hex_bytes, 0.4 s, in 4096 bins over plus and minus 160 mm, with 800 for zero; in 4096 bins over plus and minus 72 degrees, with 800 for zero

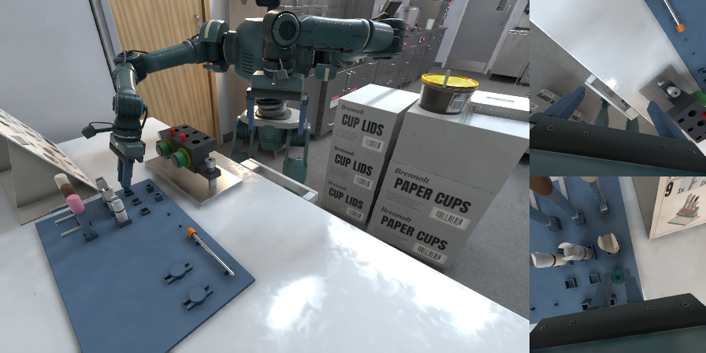R -386 439 618, -22 95 -21, -69 0 72, 22. L 32 264 605, 0 100 0, -98 0 21, 110. Base. Camera 498, 1 56 83, 100 -2 0

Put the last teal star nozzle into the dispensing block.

7F883642E8057FF7E4FFF800800800800800800000800800800
